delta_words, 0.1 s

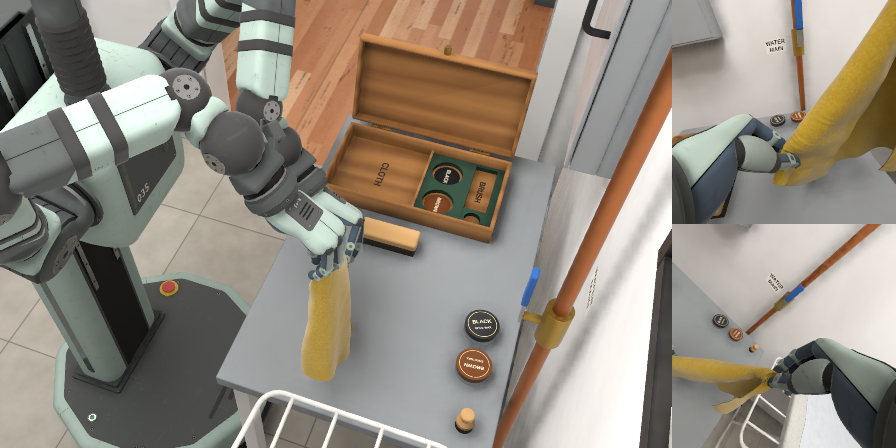R -15 739 529, 1 100 -1, 91 -1 -42, 0, tips 14 35 106, 18 49 105, 4 45 107, -11 40 103. L 17 909 647, 1 78 -63, -100 2 1, 0, tips 11 -31 106, 17 -42 106, 3 -40 106, -11 -39 102. Base. Camera 1049, 1 78 62, 100 -1 0

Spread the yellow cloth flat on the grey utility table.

R left 17 down 8 ccw 6t500514495i500495498m500494497r500500500 L left 8 up 9 away 20 tipaway 11 cw 6 open 1t502484495i500510496m501505497r500500500
